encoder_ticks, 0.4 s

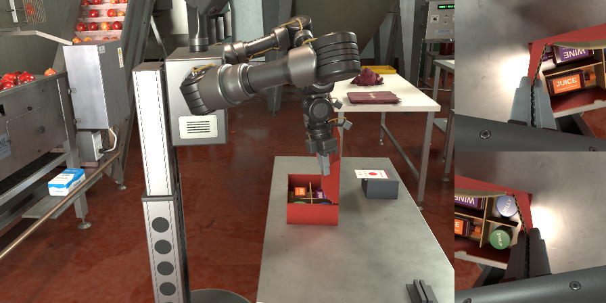R joints 110 31 -117 134 -65 -8 -9, 430 -205 200, 17 5 -98, 31 -95 0, 2. L joints 109 11 -115 116 -59 -1 -23, 472 67 200, 15 -10 -98, -57 -82 -1, 2. Torso joints 805. Base. Camera 148 -1401 705, -1 94 -34, 100 0 -4
3302,2406,717,3571,1305,1951,1943,2,3291,2175,737,3363,1373,2032,1790,2,805,0,0,2048

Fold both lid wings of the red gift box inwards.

3309,2279,722,3543,1262,1984,2440,0,3283,2076,772,3326,1285,2044,2249,0,804,0,0,2048
